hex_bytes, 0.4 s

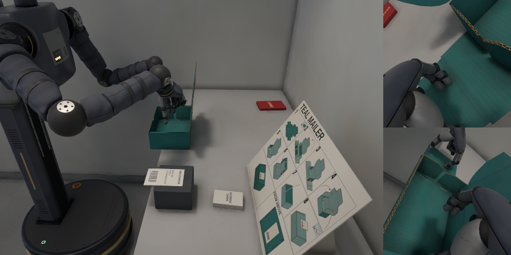R -93 502 949, 4 100 -1, 18 0 98, 70, tips 15 4 125, 24 89 126, 7 89 126, -10 40 66, -21 39 59. L -101 608 1242, -12 99 2, -97 -12 21, 65, tips 15 -7 124, 24 -87 126, 6 -85 125, -10 -40 66, -21 -39 60. Base. Camera 1380, -1 51 86, 100 1 0

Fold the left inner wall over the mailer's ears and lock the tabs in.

84D8A8B307F887A8554508008008008008008008008008008008008008008008008008008008008008005268008008008008008008007EF7FD800800800800800800800800800
